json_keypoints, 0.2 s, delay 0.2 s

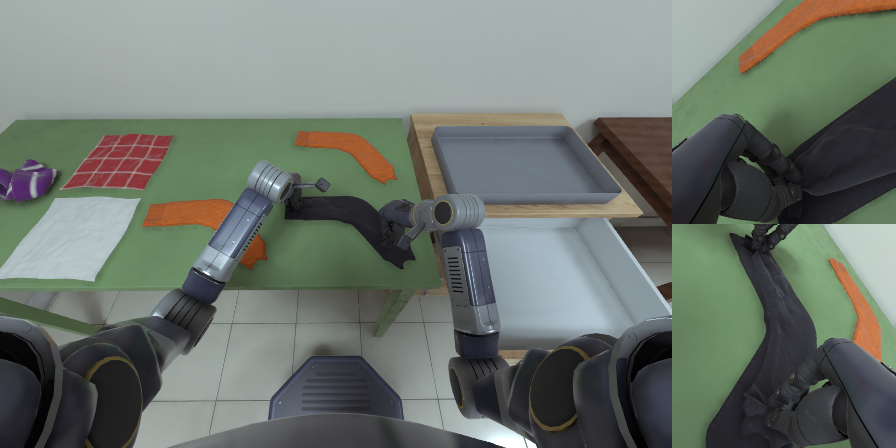R 464 -139 827, 0 0 -100, 79 61 0, 0, tips 16 36 125, 21 49 125, 8 49 126, -13 47 121, -27 49 109. L 570 114 825, -1 0 -100, -100 0 1, 0, tips 17 -38 125, 23 -51 126, 7 -49 125, -12 -47 122, -27 -49 109. Base. Head 0 56. Camera 104 0 1411, 56 0 -83, 0 -100 0
{"right": {"points": [463.5, -138.7, 946.9, 455.6, -144.8, 826.9, 471.5, -132.7, 826.9], "thumb": [15.7, 36.5, 125.5], "index": [21.0, 49.4, 125.4], "middle": [8.0, 49.1, 125.6], "ring": [-12.5, 47.1, 121.2], "little": [-27.2, 48.6, 109.4]}, "left": {"points": [570.3, 113.7, 944.9, 559.7, 113.8, 825.0, 579.7, 113.8, 824.9], "thumb": [16.7, -37.9, 125.0], "index": [22.8, -51.3, 126.0], "middle": [6.8, -48.7, 125.1], "ring": [-12.4, -47.4, 121.9], "little": [-27.2, -48.8, 109.4]}, "base": [0.0, 0.0, 0.000], "head": [-0.001, 0.978]}

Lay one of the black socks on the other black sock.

{"right": {"points": [462.5, -138.8, 944.8, 454.2, -144.9, 824.8, 470.5, -132.7, 824.8], "thumb": [19.5, 75.2, 106.0], "index": [18.8, 28.7, 115.4], "middle": [4.8, 38.4, 119.6], "little": [-27.1, 48.6, 109.4]}, "left": {"points": [570.2, 113.6, 944.7, 559.6, 113.6, 824.8, 579.6, 113.6, 824.7], "thumb": [20.0, -74.3, 106.2], "index": [18.3, -29.4, 115.6], "middle": [5.3, -39.7, 120.3], "little": [-27.1, -48.8, 109.4]}, "base": [-0.1, -0.2, 0.000]}
